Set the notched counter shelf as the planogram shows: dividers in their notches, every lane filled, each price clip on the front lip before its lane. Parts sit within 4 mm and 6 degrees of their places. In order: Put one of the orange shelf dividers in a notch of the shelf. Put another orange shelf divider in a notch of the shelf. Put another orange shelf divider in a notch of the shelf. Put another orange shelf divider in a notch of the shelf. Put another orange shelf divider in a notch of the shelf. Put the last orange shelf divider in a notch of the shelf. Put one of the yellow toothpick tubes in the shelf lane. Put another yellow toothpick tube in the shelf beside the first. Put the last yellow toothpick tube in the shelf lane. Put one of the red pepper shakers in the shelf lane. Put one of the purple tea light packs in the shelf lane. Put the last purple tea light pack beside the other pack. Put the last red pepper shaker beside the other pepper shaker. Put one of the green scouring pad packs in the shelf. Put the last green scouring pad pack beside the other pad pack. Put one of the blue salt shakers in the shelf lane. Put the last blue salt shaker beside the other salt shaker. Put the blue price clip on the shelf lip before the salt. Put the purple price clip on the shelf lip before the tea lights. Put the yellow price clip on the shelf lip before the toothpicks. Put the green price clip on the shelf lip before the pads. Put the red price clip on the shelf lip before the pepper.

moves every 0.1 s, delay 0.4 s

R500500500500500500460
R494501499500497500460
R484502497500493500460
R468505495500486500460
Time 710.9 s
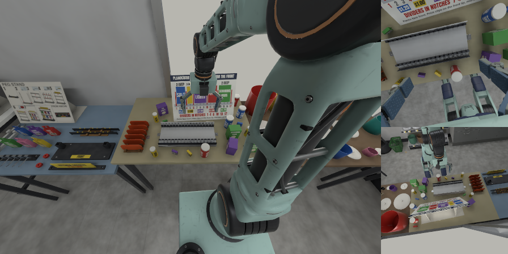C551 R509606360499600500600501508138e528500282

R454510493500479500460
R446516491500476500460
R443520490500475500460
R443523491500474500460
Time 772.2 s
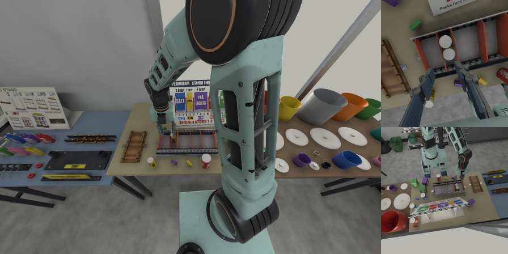C551 R466633345499600500600501502048e512506296

R485507478
R493504489
R498502497
hold
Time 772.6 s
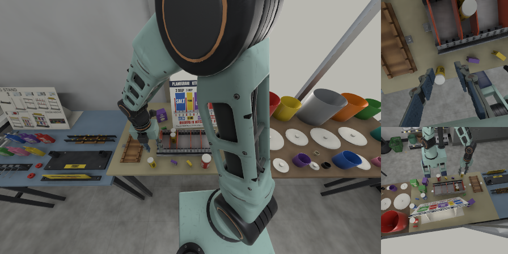C551 R452638324500600500600500502048e505506290

hold
R500509499
R500518498
R500519498e492507511
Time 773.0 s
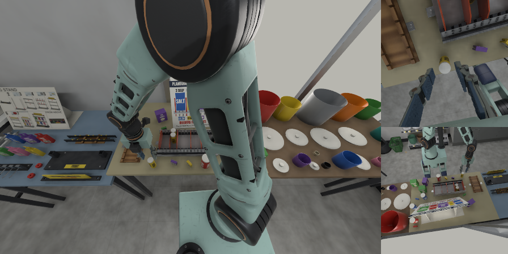C551 R447640317500600500600500502048e502507289

R500515499500500500478
R500508500
hold
hold
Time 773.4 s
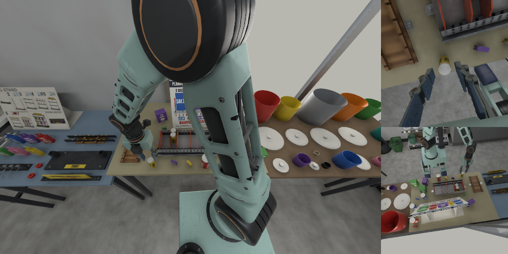C551 R448644317500600500600500502048e500508291

R500498501500500500494
R500489501
R501478501
R506468506
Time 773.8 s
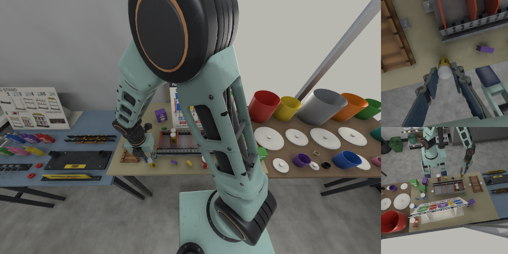C551 R448648317500600500600500502029e498510293

R513465514500500500500
R526471527
R538481539
R544489545
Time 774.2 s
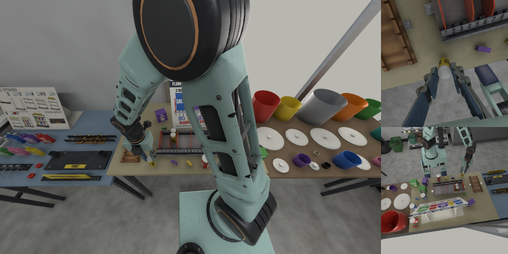C551 R448643317500600500600500502029e501508291

R542494544
R533498533
R522500523
R510500511
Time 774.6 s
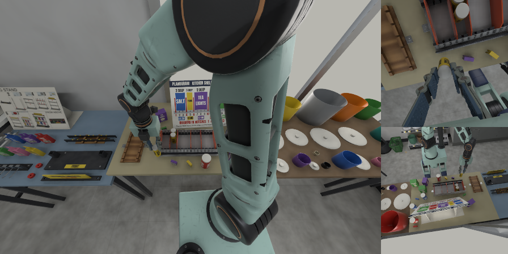C551 R458631328500600500600500502029e512503288

hold
hold
hold
R500510503
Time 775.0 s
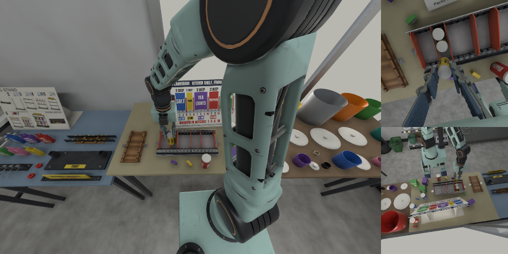C551 R472629344500600500600500502029e516503291

R499521505
R499530504
R499533501500500500500
R500527500
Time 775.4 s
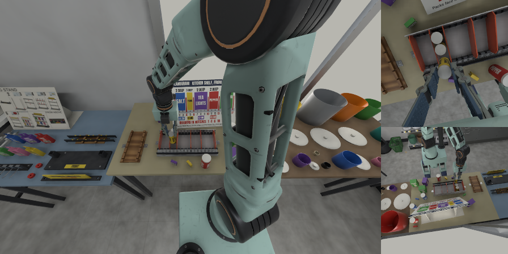C551 R473629345500600500600500502029e516503291

R500517500
R500508500
R500503500500500500510
R500502500500500500509
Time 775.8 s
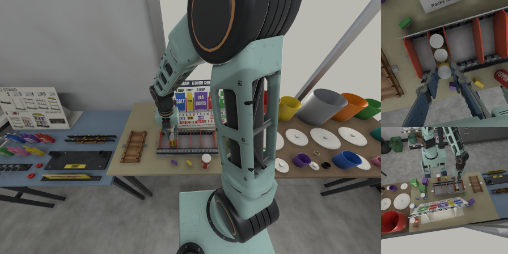C551 R472641346501600500600500502029e512508299

hold
hold
hold
hold
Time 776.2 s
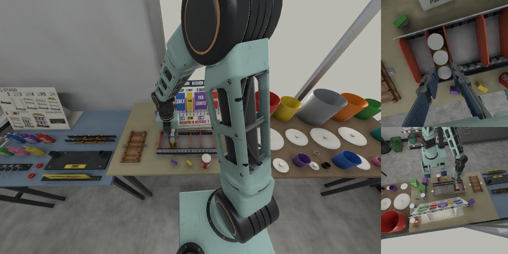C551 R472645346500600500600500502030e510509302

R500490500
R500480500
R500476500
R504476499499501500522
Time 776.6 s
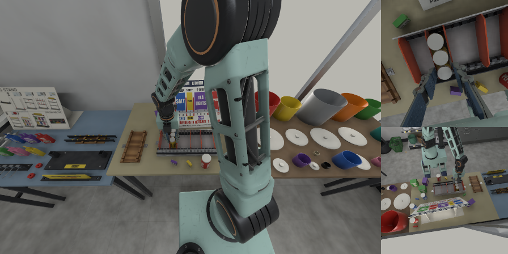C551 R472646346500600500600500502038e510509302

R527475498498509500500
R550475497498517500500
R560477497498521500500
R559480499497522500500
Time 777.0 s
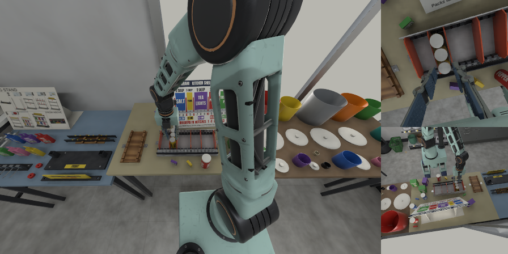C551 R473637346500600500600500502038e513507298

R557482503497522501500
R556483506497522501500
R557483509497523500500
R555484513497524500500
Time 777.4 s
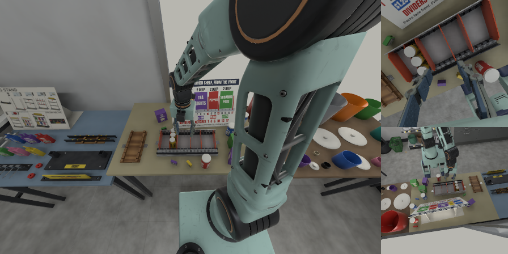C551 R497626346499600497596500473060e524500285

R554484517497524501500
R553485521497524501500
R551486525498525501500
R549487529499526502500
